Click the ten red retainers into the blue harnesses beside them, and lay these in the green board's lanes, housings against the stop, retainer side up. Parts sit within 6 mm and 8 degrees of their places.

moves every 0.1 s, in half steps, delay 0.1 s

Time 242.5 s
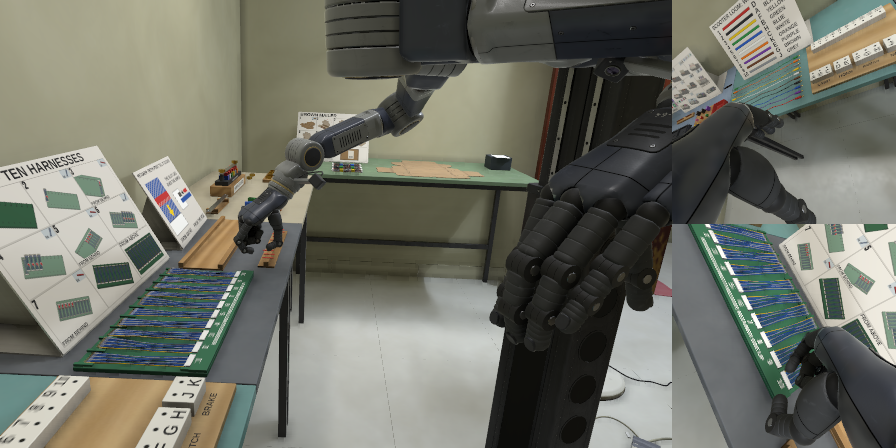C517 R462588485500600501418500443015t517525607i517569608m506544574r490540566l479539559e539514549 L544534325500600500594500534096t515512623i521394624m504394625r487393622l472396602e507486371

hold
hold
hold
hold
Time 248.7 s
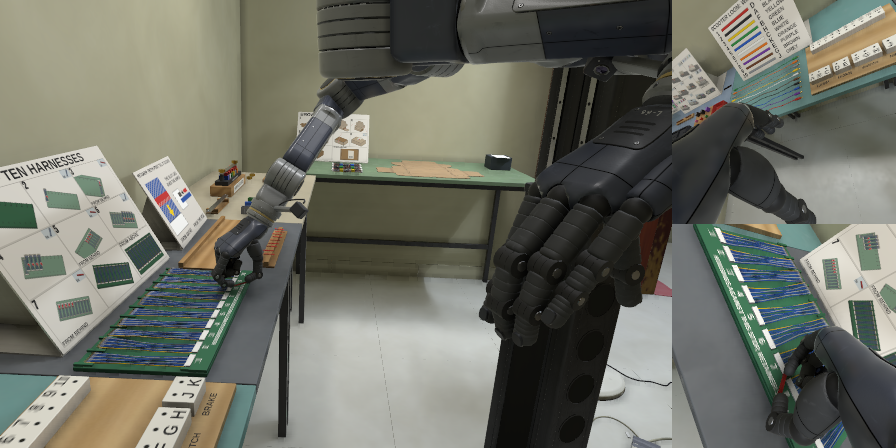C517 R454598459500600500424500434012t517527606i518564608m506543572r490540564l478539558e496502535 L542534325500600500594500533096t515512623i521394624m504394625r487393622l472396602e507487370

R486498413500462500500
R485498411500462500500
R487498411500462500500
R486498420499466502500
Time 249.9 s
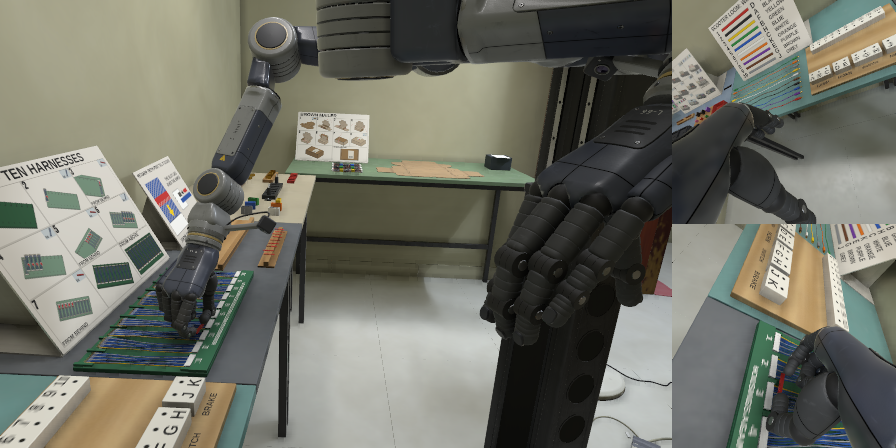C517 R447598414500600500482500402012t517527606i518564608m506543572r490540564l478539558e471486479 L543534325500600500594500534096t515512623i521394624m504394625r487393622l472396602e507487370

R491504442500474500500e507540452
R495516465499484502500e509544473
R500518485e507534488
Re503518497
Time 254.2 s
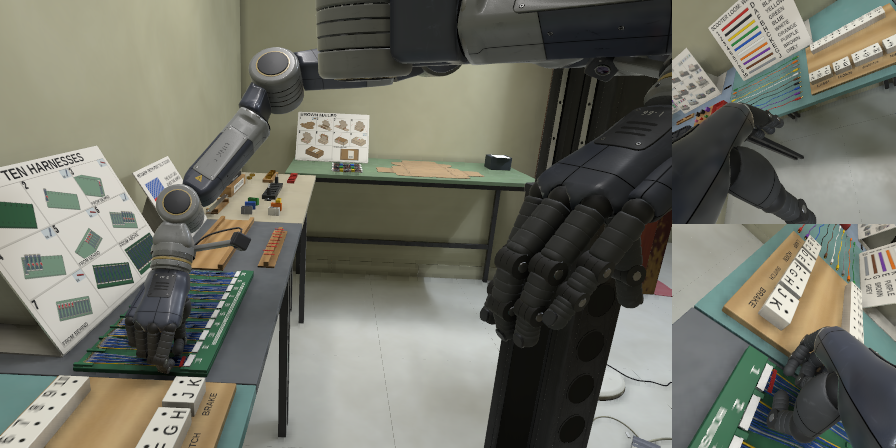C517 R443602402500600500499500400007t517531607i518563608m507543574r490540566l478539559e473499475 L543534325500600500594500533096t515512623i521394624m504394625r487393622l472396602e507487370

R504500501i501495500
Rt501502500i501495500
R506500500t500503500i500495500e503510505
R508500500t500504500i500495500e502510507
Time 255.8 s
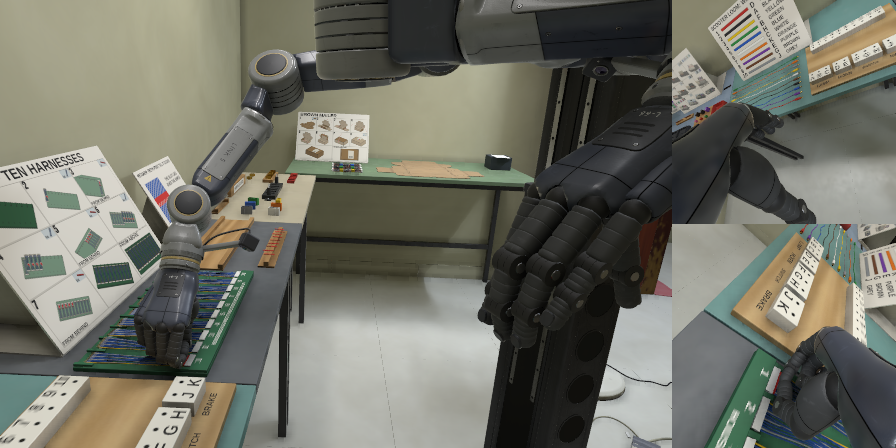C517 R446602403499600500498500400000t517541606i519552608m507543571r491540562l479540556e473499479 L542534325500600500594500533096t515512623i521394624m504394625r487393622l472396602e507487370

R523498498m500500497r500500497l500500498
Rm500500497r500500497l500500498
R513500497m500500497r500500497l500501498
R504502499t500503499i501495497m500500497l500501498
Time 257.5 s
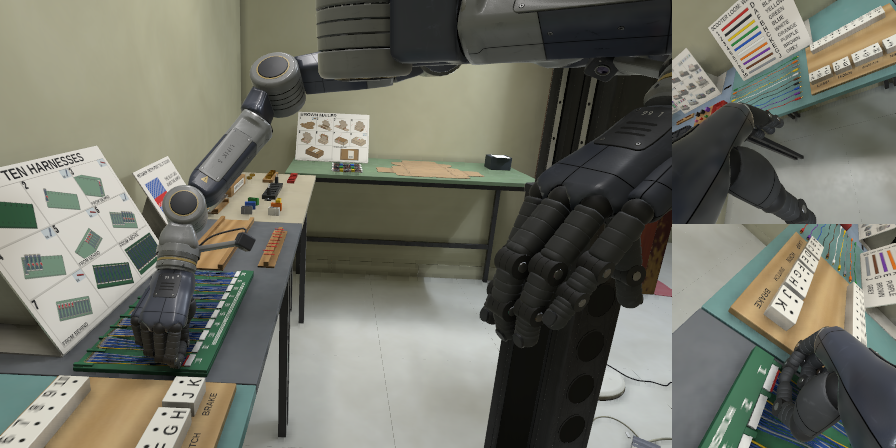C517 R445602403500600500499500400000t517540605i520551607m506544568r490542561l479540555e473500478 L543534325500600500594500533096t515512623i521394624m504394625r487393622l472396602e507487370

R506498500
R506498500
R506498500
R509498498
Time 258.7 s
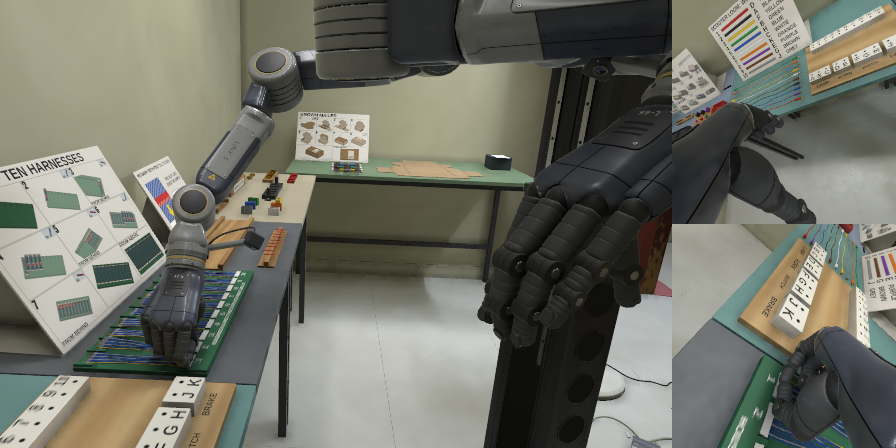C517 R449602402500600500499500400000t517540605i519551608m506544568r490542561l479540555e473498479 L543534325500600500594500534096t515512623i521394624m504394625r487393622l472396602e507487370

R477502502
R474502503
R479498503
R489498503
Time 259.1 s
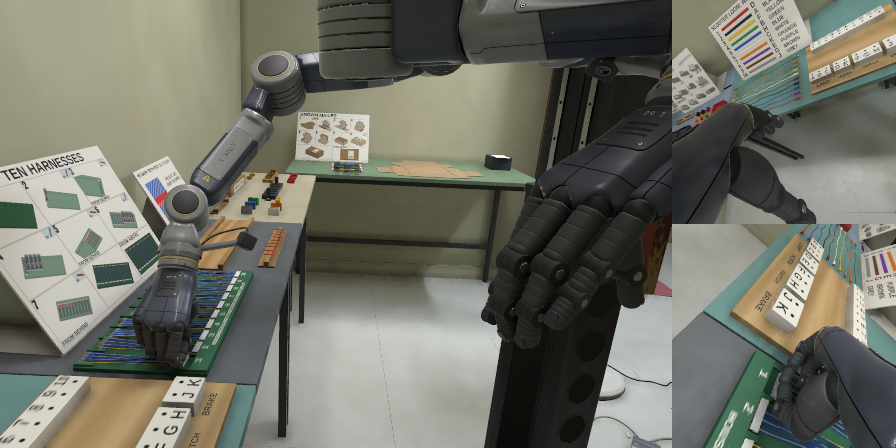C517 R444602402500600500499500400000t517540605i519551607m506544568r490542561l479540555e473500478 L543534325500600500594500533096t515512623i521394624m504394625r487393622l472396602e507487370

hold
hold
hold
hold
hold
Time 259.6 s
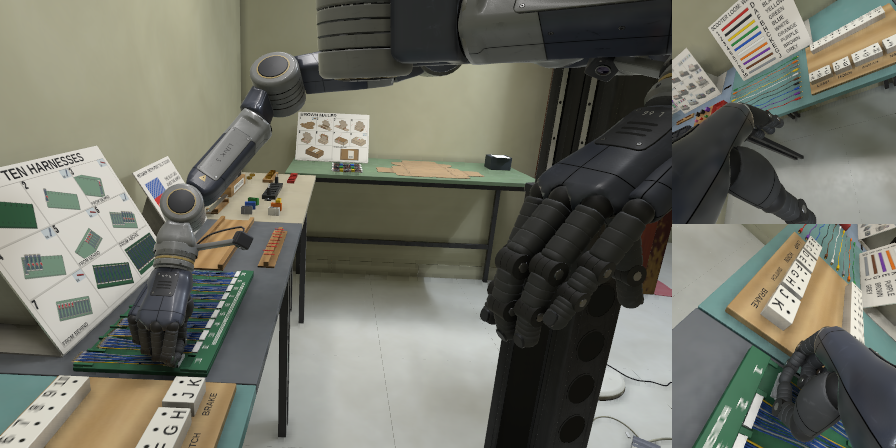C517 R444602402500600500499500400000t517540605i519551607m506544568r490542561l479540555e473500478 L543534325500600500594500533096t515512623i521394624m504394625r487393622l472396602e507487370

hold
R501500502
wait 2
R502500501
R502500499
R503500497
R505500495
hold
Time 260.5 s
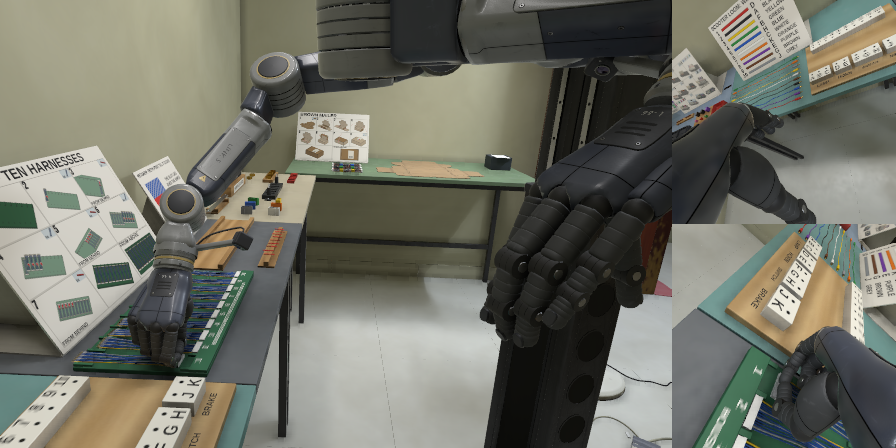C517 R444602402500600500499500400000t517540605i520551607m506544568r490542561l479540555e473500477 L543534325500600500594500533096t515512623i521394624m504394625r487393622l472396602e507487370

R504500499
hold
hold
R506500502
R508500502
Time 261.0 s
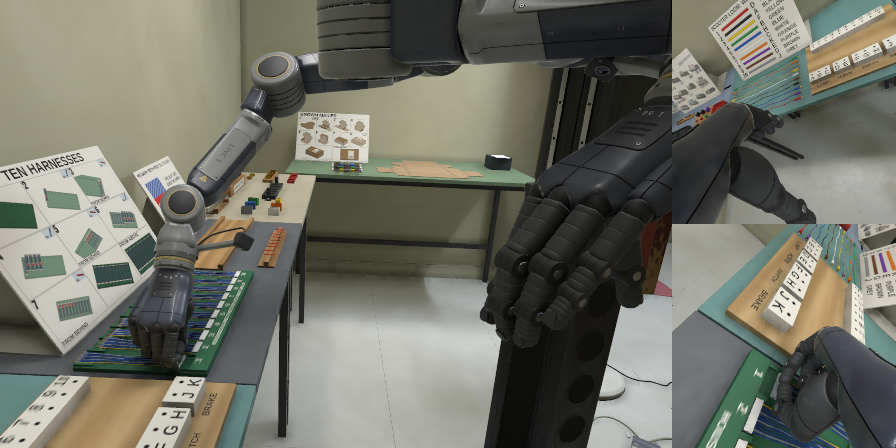C517 R445602401500600500499500400000t517540605i520551607m506544568r490542561l479540555e473500477 L543534325500600500594500533096t515512623i521394624m504394625r487393622l472396602e507487370

R510500501
R512500501
R514500502
R512500501t500501499
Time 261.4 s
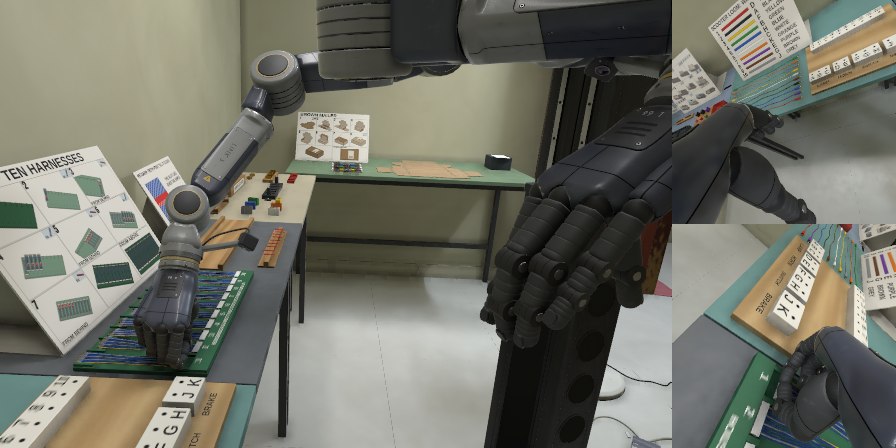C517 R447602402500600500499500400000t517540605i519551607m506544568r490542561l479540555e473499478 L543534325500600500594500533096t515512623i521394624m504394625r487393622l472396602e507487370

R510498501
R508498500
R504496501
R501494502
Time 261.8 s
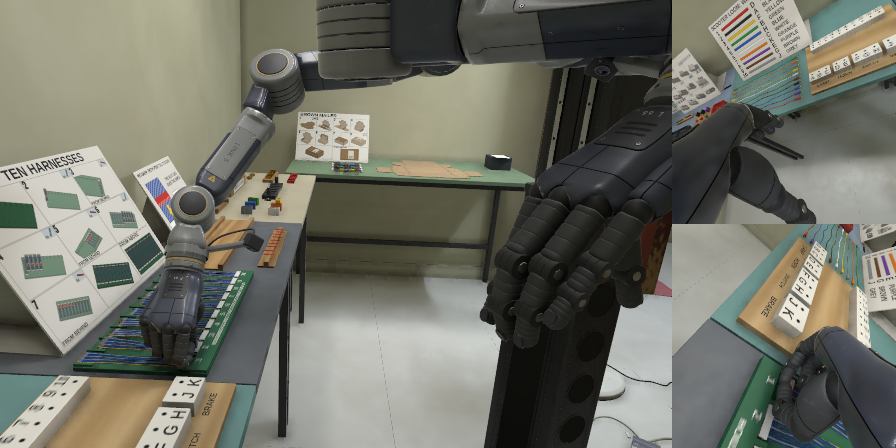C517 R448602402500600500499500400000t517539605i519551608m506544568r490542561l479540555e473499478 L543534325500600500594500533096t515512623i521394624m504394625r487393622l472396602e507487370

R498492501
R492490500
R483492502
R479496503
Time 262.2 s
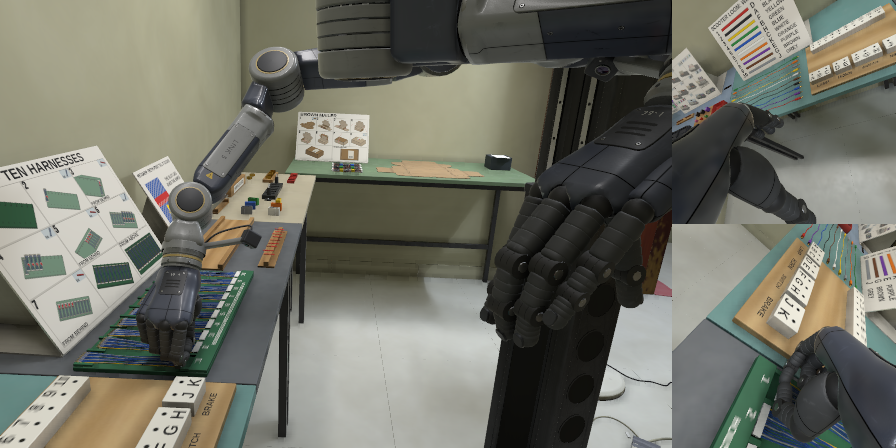C517 R446600402500600500499500400000t517539605i519551608m506544568r490542561l479540555e473498478 L543534325500600500594500533096t515512623i521394624m504394625r487393622l472396602e507487370

R487498501
R496498501
hold
hold
R508502502
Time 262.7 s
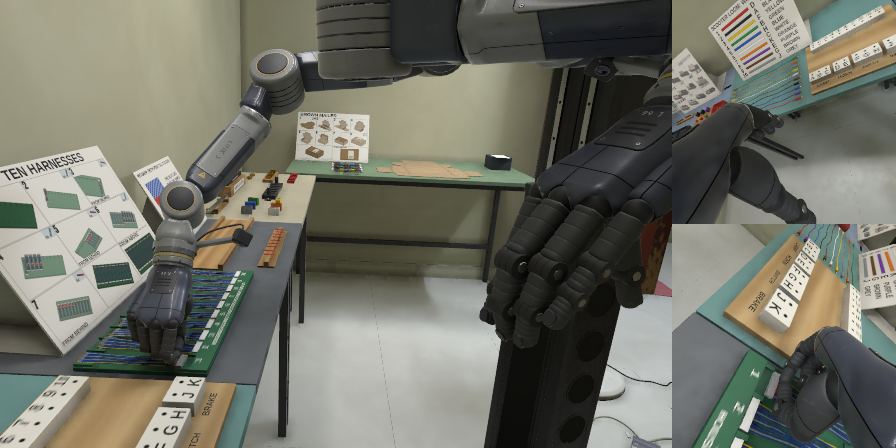C517 R444600402500600500499500400000t517539605i519551608m506544568r490542561l479540555e473499478 L543534325500600500594500533096t515512623i521394624m504394625r487393622l472396602e507487370

R512504503
R510506503
R506504502i500498499
R504502501
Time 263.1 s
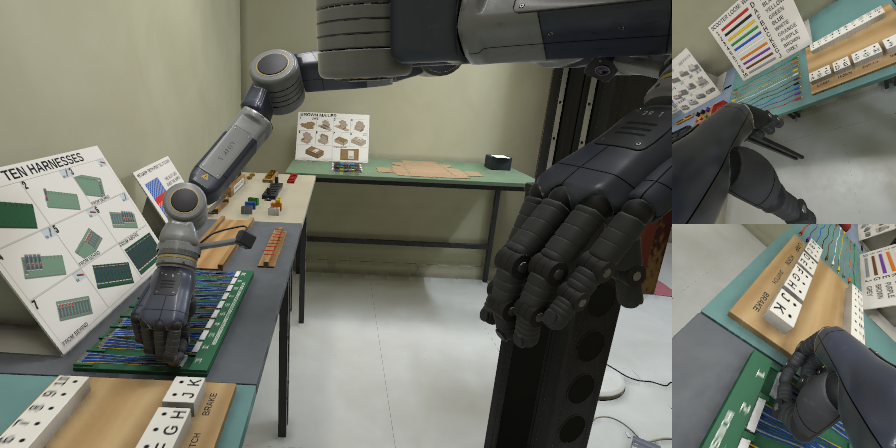C517 R445602402500600500499500400000t517539605i519551608m506544568r490542561l479540555e473500478 L543534325500600500594500533096t515512623i521394624m504394625r487393622l472396602e507487370

Rt501502500
hold
R501500502
R501500504
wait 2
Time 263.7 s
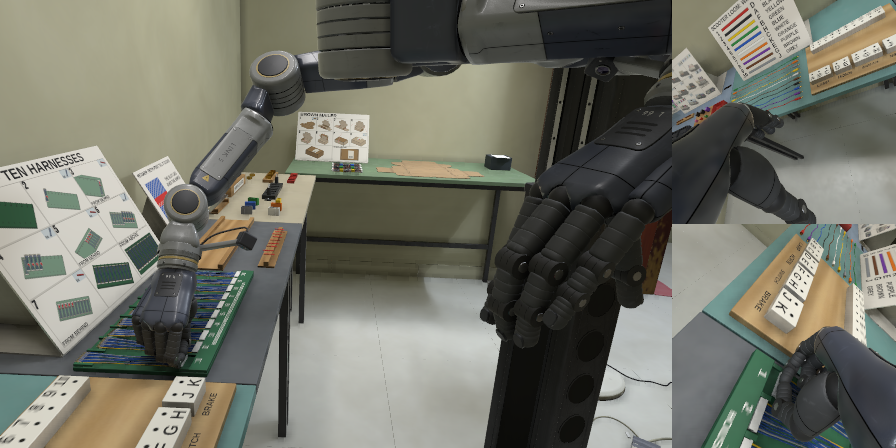C517 R445602402500600500499500400000t517539606i519551607m506544568r490542561l479540555e473500478 L543534325500600500594500533096t515512623i521394624m504394625r487393622l472396602e507487370

hold
R506500502
hold
R508500502
R510500501
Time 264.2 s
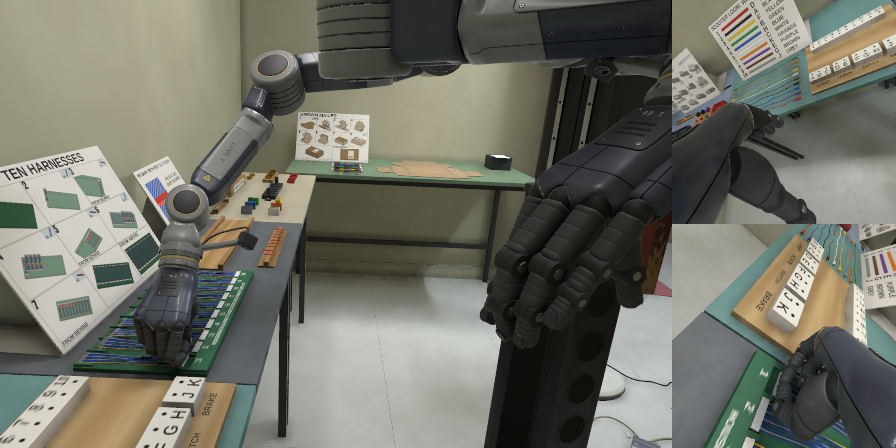C517 R446602402500600500499500400000t517539606i519551607m506544568r490542561l479540555e473499479 L543534325500600500594500533096t515512623i521394624m504394625r487393622l472396602e507487370

R514500502
R514500502t500501499
R512500501
R510500501
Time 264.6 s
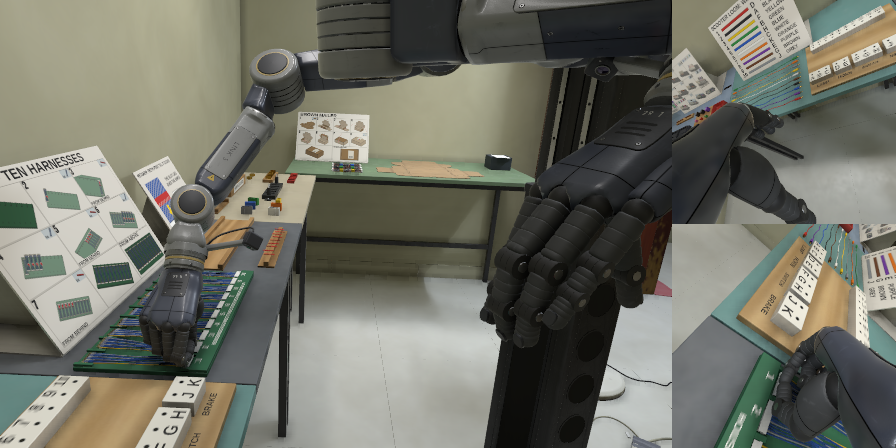C517 R448602403500600500499500400000t517539606i519551607m506544568r490542561l479540555e473499479 L543534325500600500594500533096t515512623i521394624m504394625r487393622l472396602e507487370

R508498502
R502496501
R496492501
R491490502
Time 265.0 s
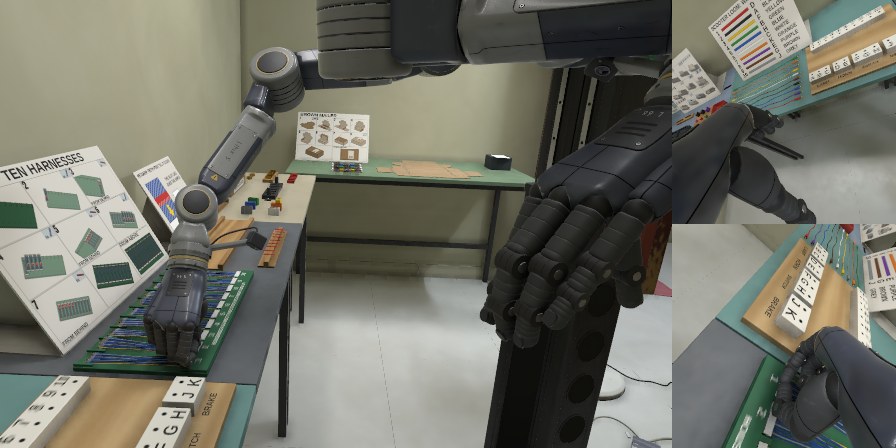C517 R449601403500600500499500400000t517539605i519551607m506544568r490542561l479540555e473498479 L543534325500600500594500533096t515512623i521394624m504394625r487393622l472396602e507487370

R479494503
R470496502
R481498501
hold
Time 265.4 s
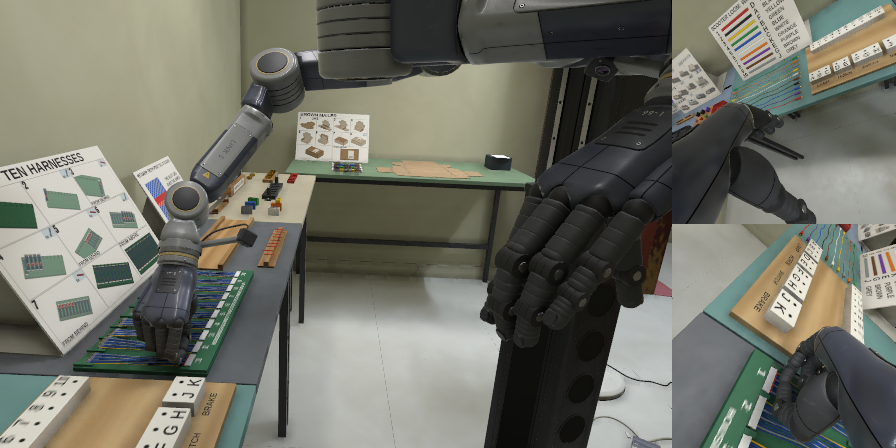C517 R444600403500600500499500400000t517539605i519551607m506544568r490542561l479540555e473499478 L543534325500600500594500533096t515512623i521394624m504394625r487393622l472396602e507487370

hold
R502498501
R501496502i500499499
R502484507500504500500t500497501i500504500m500500502r500499501l500500501
R504472518500508500500t500490502i499514501m500499504r500500502l500499502
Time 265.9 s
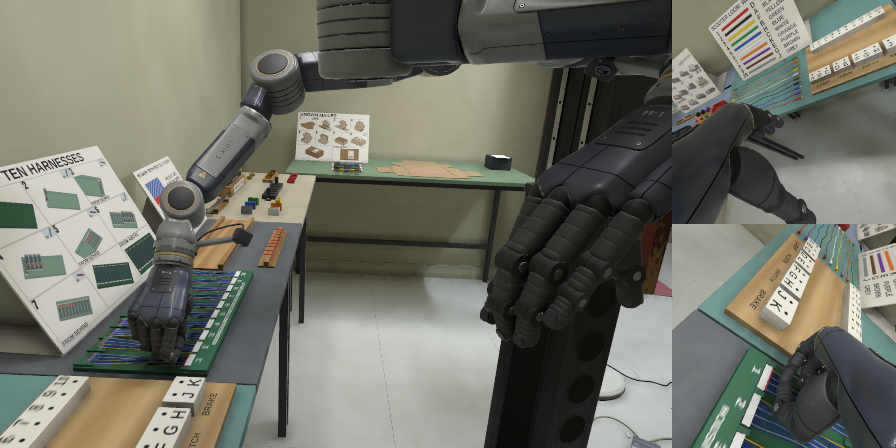C517 R444600403500600500499500400000t517539605i519551607m506544568r490542561l479540555e473498479 L543534325500600500594500533096t515512623i521394624m504394625r487393622l472396602e507487370

R510478540500516500500t499485502i497519501m500500505r500500502l500499504
R514492564500524500500t500487500i498516500m500499504r500500502
R517498581500530500500t500492500m500500503r500500502
R517498590500534500500t500497499i500502499r500500502
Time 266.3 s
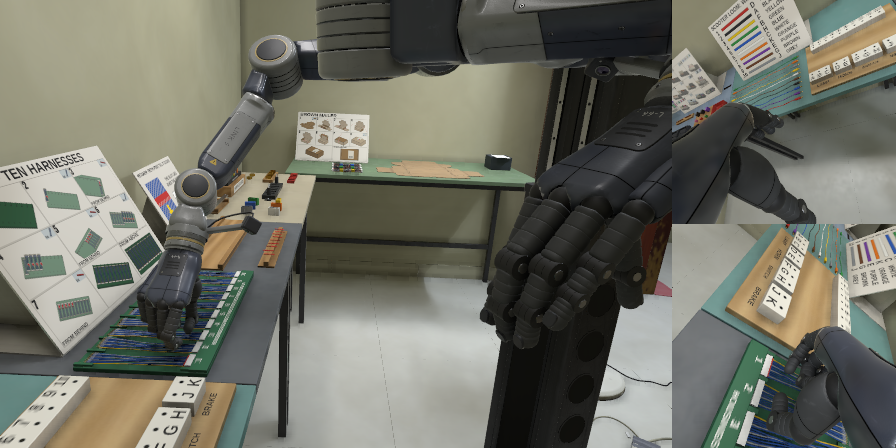C517 R445597413500600500484500401017t517524607i517571608m506543573r490541563l478539559e471490491 L543534325500600500594500533096t515512623i521394624m504394625r487393622l472396602e507487370

R519498592500536500500
R519500592500536500500i500499500r500499501
R519500592500536500500r500499501
R519500592501536498500
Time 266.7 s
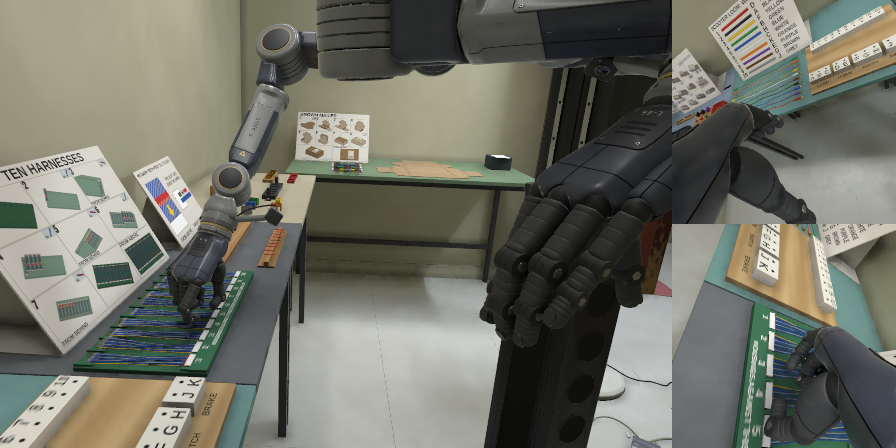C517 R449597433500600500458500409019t517523606i517571607m506543574r490541565l479539559e474484506 L543534325500600500594500533096t515512623i521394624m504394625r487393622l472396602e507487370

R519498592501538498500
R519500592500536500500
R519500592500536500500
R521500591502536501500
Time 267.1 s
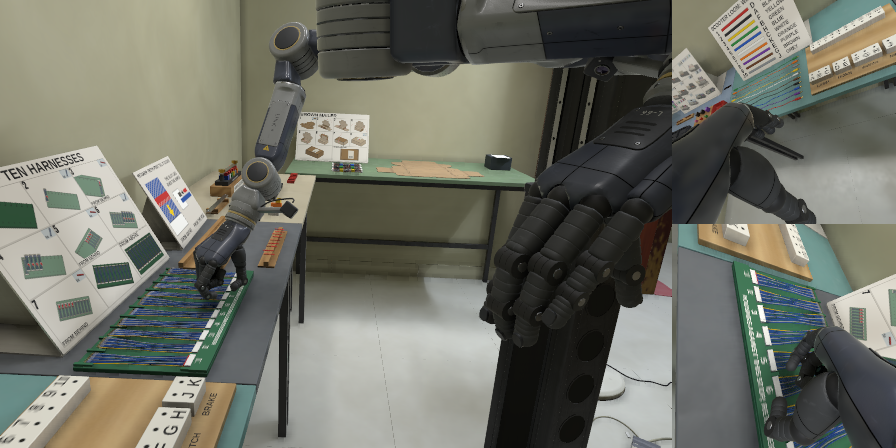C517 R452597454500600499434500425019t517523606i517571608m506543574r490540566l479539559e481483522 L543534325500600500594500533096t515512623i521394624m504394625r487393622l472396602e507487370

R519500590502536501500e547504564
R519500590500536500500e558510569
R519498592500536500500e561506564
R519498592501536498500e565504559
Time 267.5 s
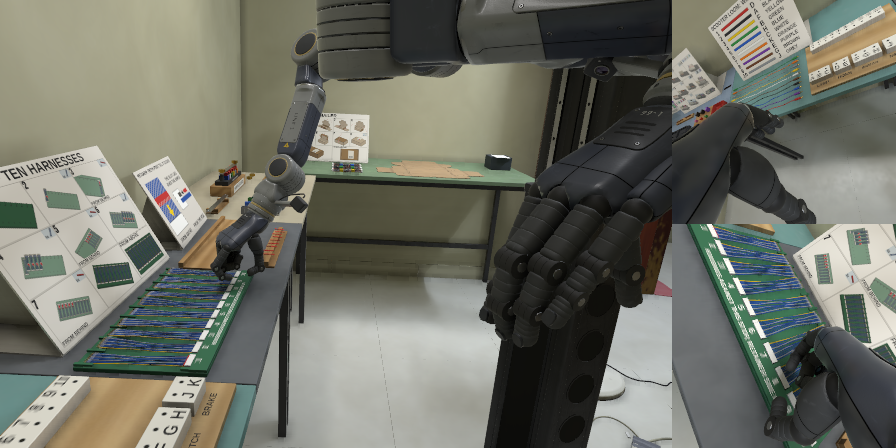C517 R455597474500600499416500446019t517523606i517571608m506543574r490540566l479539559e493484537 L542534325500600500594500533096t515512623i521394624m504394625r487393622l472396602e507487370

R519500590501536498500
R519500590500536500500
R519498592502536501500
R519498590502536501500
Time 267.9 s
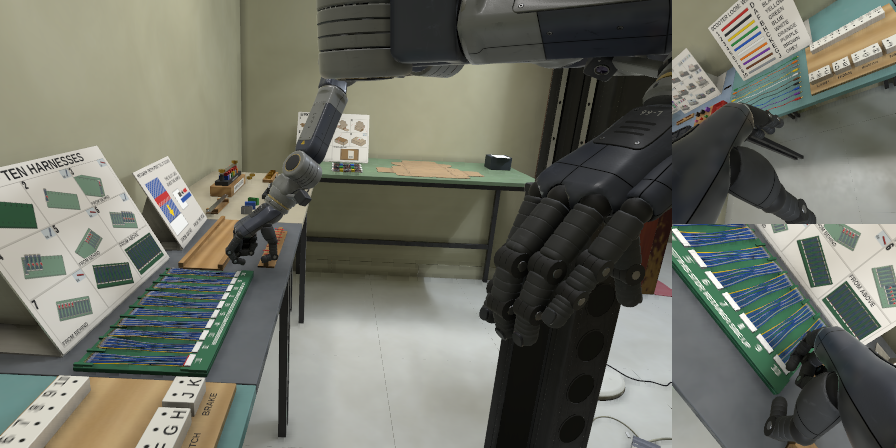C517 R459597495500600500404500471019t517523606i517571608m506543574r490540566l479539559e509485548 L543534325500600500594500533096t515512623i521394624m504394625r487393622l472396602e507487370

R518500588500536500500
R516500581500534500500
R512504563500524500500
R509508542500516500500
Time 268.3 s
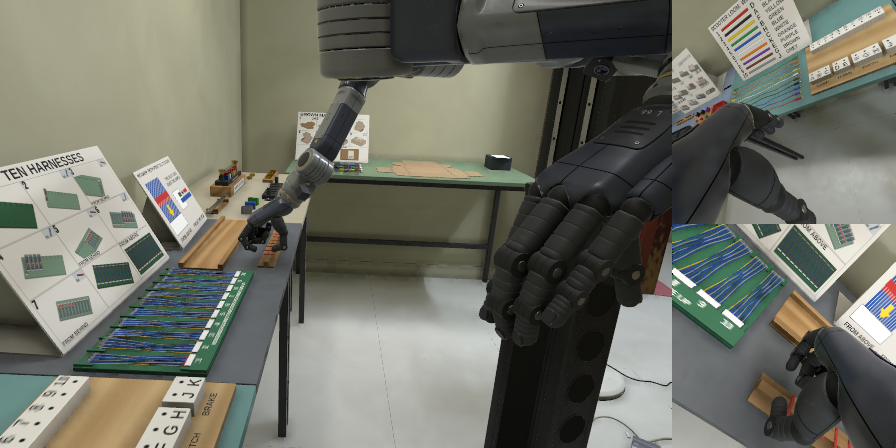C517 R462597513500600500400500497019t517523606i517571608m506543574r490540566l479539559e520486554 L543534326500600500594500533096t515512623i521394624m504394625r487393622l472396602e507487371

R506508518
R503502505502502501500
hold
hold
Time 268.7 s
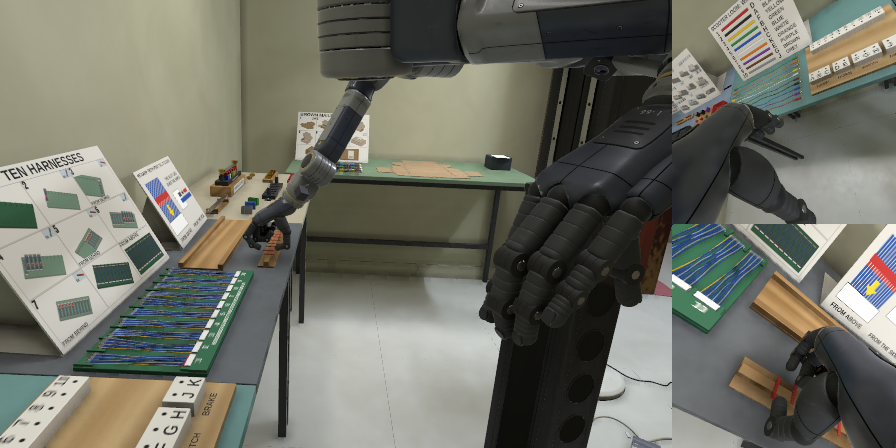C517 R462598517500600500400500502019t517523606i517571608m506543574r490540566l479539559e522487554 L542534325500600500594500533096t515512623i521394624m504394625r487393622l472396602e507487371

hold
R502498499
R503498497
hold
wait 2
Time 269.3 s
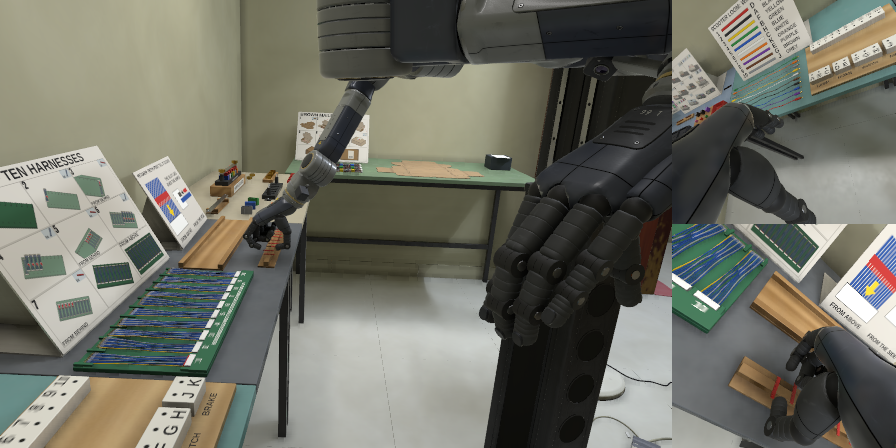C517 R462598517500600500400500502019t517523606i517571608m506543574r490540566l479539559e522487554 L542534325500600500594500533096t515512623i521394624m504394625r487393622l472396602e507487371

R502504499
R502512499
R502514499
R502512499
R502508499
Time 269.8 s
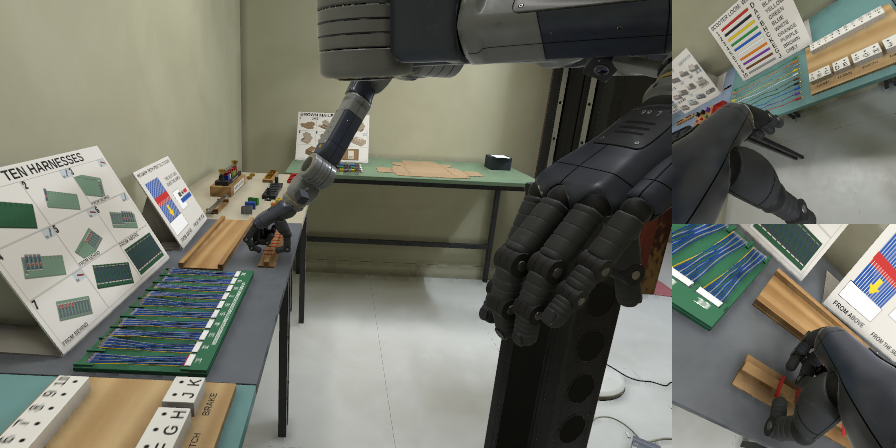C517 R462601517500600500400500502019t517523606i517571608m506543574r490540566l479539559e522490554 L542534325500600500594500533096t515512623i521394624m504394625r487393622l472396602e507487371

hold
hold
hold
Rt500505500i500495500
hold
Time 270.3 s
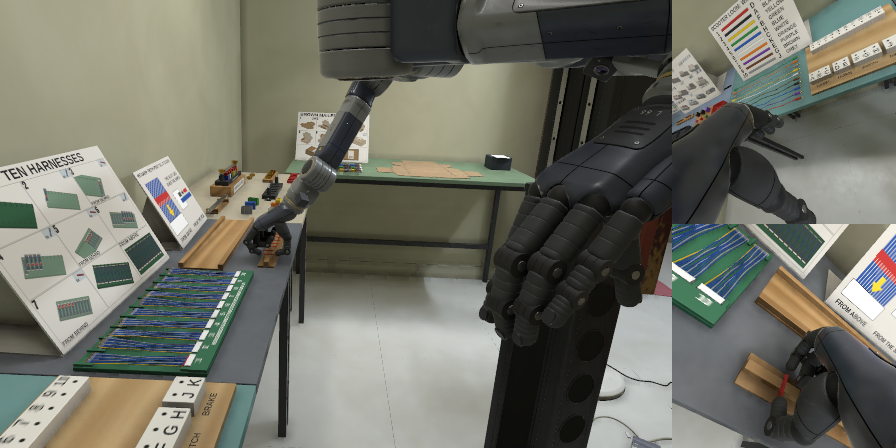C517 R462602517500600500400500502018t517524606i517570608m506543574r490540566l479539559e523490554 L542534325500600500594500533096t515512623i521394624m504394625r487393622l472396602e507487371

Ri501495500
Ri501496500
hold
Rt500497500i500500499m500500499
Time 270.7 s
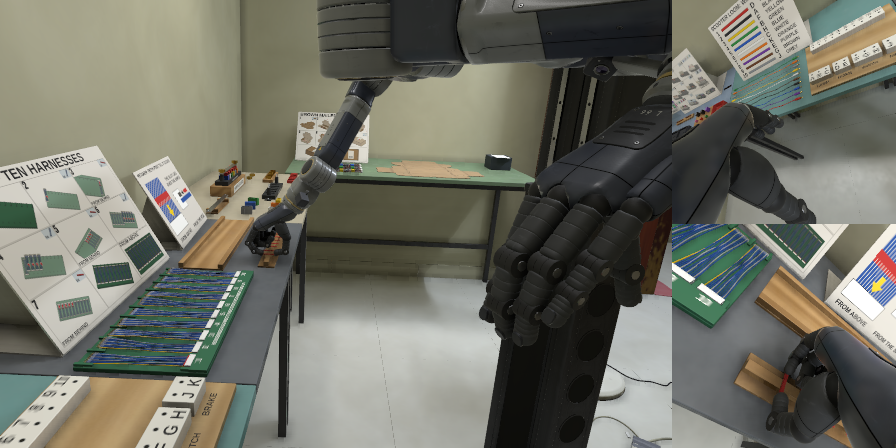C517 R462601517500600500400500502012t517527606i518565608m506543574r490540566l479539559e523490554 L543534325500600500594500533096t515512623i521394624m504394625r487393622l472396602e507487371

Ri499501500r500500499
Rt501500500i500499500m500500498l500500499
Rt500501500
Rt500503500i500498500m500500501r500500501l500500501
Rt500501500i500499500
Rm500500501r499500500l501500500
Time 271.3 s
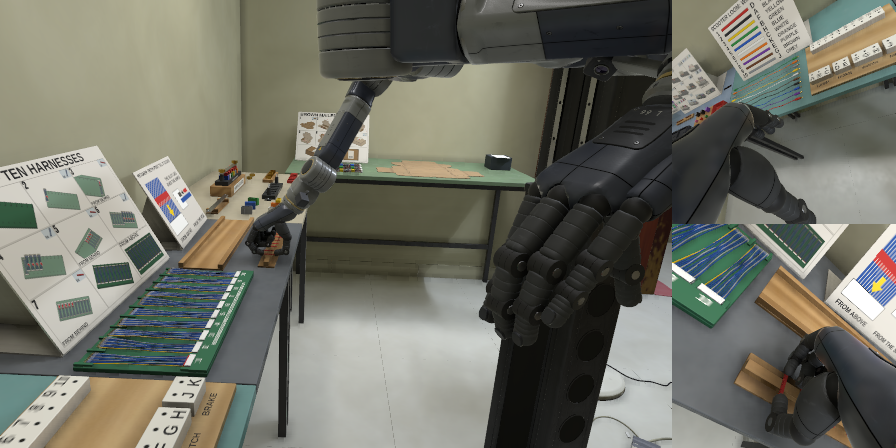C517 R462601517500600500400500502012t517526606i518564608m506543574r490540566l478539560e523490554 L543534325500600500594500533096t515512623i521394624m504394625r487393622l472396602e507487371

R500498500m500500499r500500499
hold
hold
R502496499l500500499
Rr500500499
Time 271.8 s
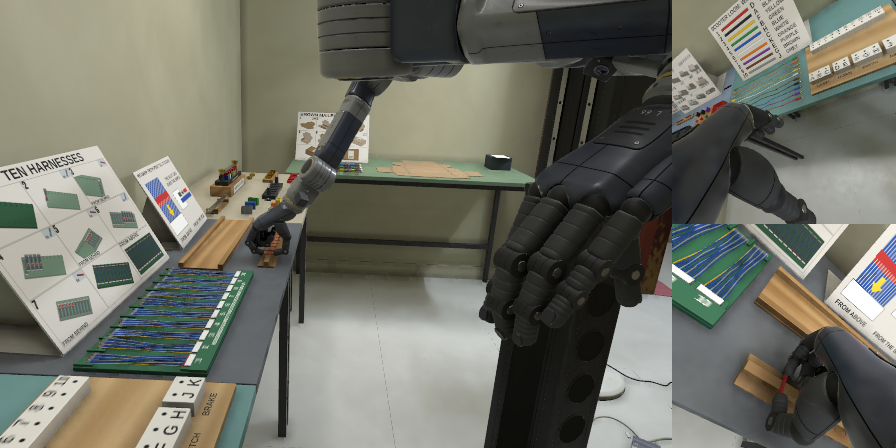C517 R462601517500600500400500502012t517527606i518564608m506543573r490540565l479539559e522490554 L542534325500600500594500533096t515512623i521394624m504394625r487393622l472396602e507487371

Rt500501500
R502496501
R502490494i500499500
R500480485500496500500
